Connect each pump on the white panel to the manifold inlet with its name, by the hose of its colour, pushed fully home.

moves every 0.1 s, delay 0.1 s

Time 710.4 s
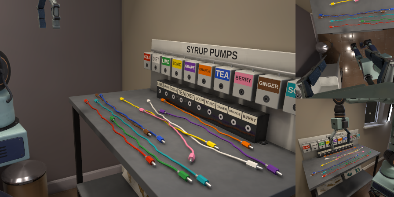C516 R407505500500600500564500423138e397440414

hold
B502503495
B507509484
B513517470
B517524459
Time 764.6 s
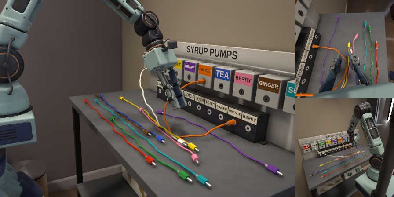C516 R527559446540586469437500422027e427450460

R497491513500482500500
R496492513500482500500
R497493514500482500500
R497494514500482500500
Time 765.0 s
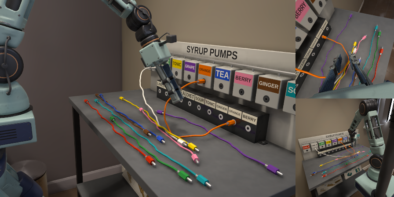C516 R525555451546586480461500408027e421446453

R497495514500483500500
R497495514500483500500
R497495515500482501500
R497496514501482501500
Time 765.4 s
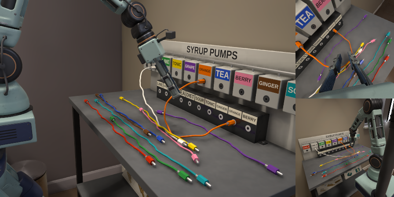C516 R524553458550586493487500401027e418444447

R498497514500482501500
R498497515500482500500
R498496516500482500500
R497496515500482500500
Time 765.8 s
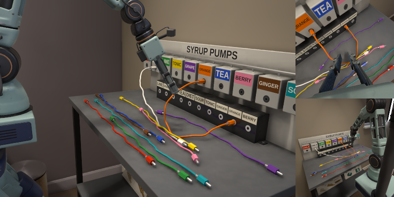C516 R523551464550587507514500401027e417443443

R498496515500482500500
R498497515500481500500
R498498514500482500500
R499497513500485500500
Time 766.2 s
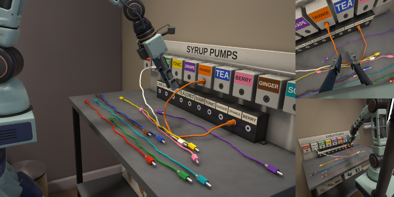C516 R522549471546587520541500409027e417443440

R499497510500488500500
R499499506501493500500
hold
hold
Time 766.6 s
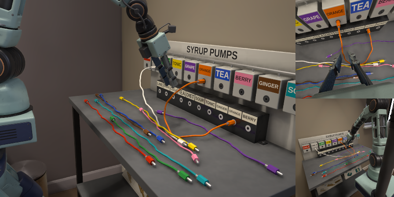C516 R522548475542586528556500417027e419444438

R499500504500495500500
R499499508499490500500
R499498512499486500500
R499497515500483501500
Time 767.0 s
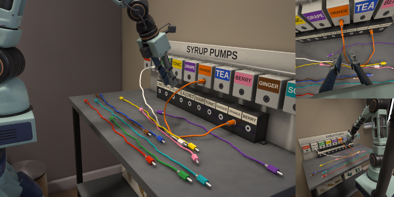C516 R522548477540586531562500422027e420444437

R499497516500482500500
R499498516500481500500
R498498517500481500500
R499499516501482500500
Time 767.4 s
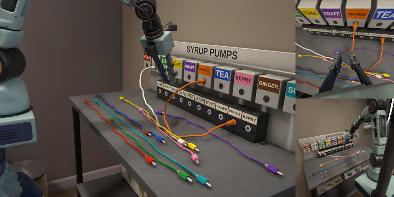C516 R521547484530587540581499441027e425446436

R499499517501482500500
R499499517500482500500
R499501516500482500500
R499502518500481500500
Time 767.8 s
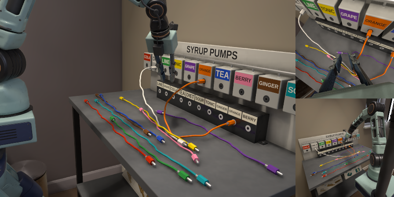C516 R521546491518587547594500465027e433449435

R499505516500482500500
R499507516500482500500
R499511513500481500500
R500514510500481500500
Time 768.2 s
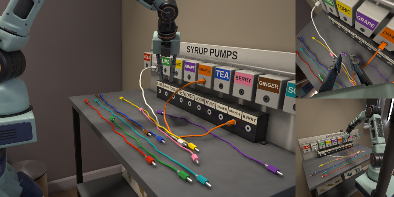C516 R520548498504587549600499493027e442454435

R501516508501482500500
R501517506500482500500
R501518504500482500500
R501518504500482500500
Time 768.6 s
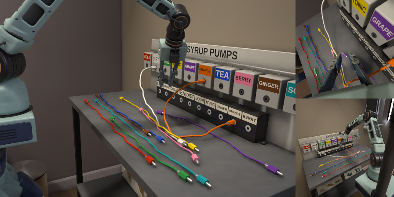C516 R521555502490587549598500521027e453463435

R502518502500482500500
R502518502500482500500
R501518502500481500500
R501517502500482500500
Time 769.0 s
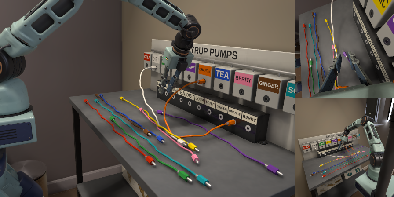C516 R521562503476587544588500547027e463473437

R501516501500484500500
R500515501500486500500
R500512501500491500500
R500510501500494500500
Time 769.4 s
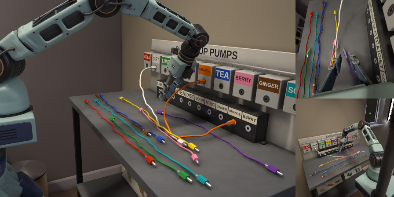C516 R522569503466587537574500568027e470483441

R501507500
R501504500
hold
hold
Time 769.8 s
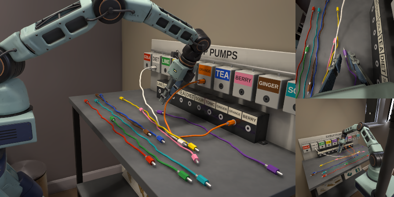C516 R522573504464587535570500572027e472487443

R496506503499499499500
R492513507498499499500
R492520508
R494523506498500500500
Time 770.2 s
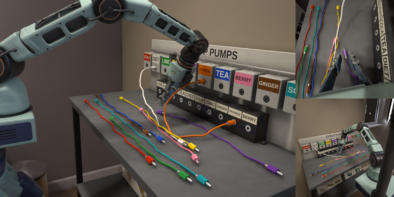C516 R520575505465587533569501572027e472486444

R497521503
R499516501
R500511499
R500506500
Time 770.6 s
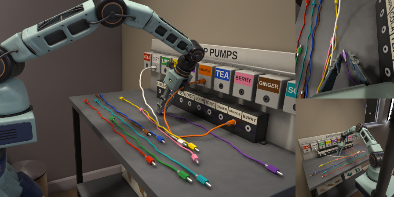C516 R519584507464588532569502572027e473490445

R500503500
R500502500500500500473
hold
hold
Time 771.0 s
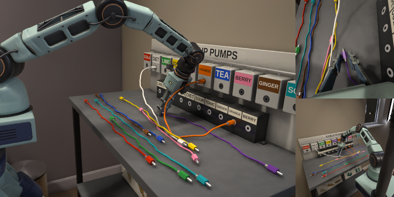C516 R519585507465588532569502572026e473490445

R499502499
hold
hold
hold
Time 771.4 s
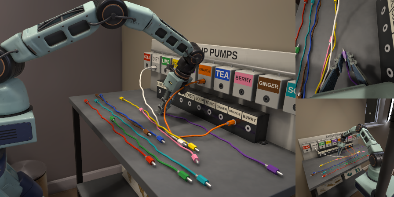C516 R519586507465588532569501572016e473490445

hold
R503494496
R506484493
R508470493
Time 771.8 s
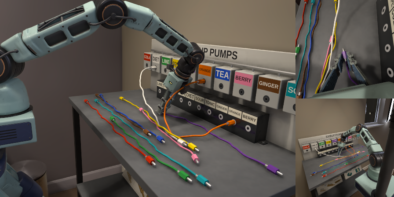C516 R519585506464588532569502572015e473490445

R507460494
R503452498
R498450504
R489452515500500500500
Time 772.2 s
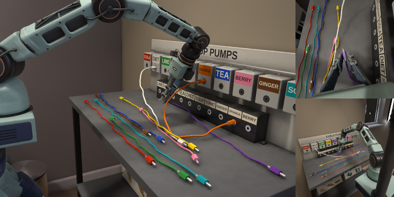C516 R522569504465588532569502572015e471485444

R480460524500502500500
R473469531500509500500
R470475534501515500500
R470476534501517501500
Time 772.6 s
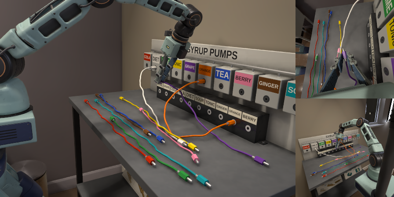C516 R514551513467588534574502568015e463474446

R471472533501519501500
R473467530501519500500
R475464528501518500500
R477461527500518500500
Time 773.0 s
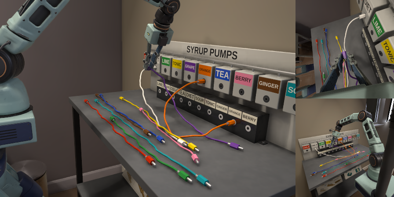C516 R502539528478588542589501545015e449460447

R478461526500518500500
R478461525501518500500
R478460525501518500500
R478460526501518500500
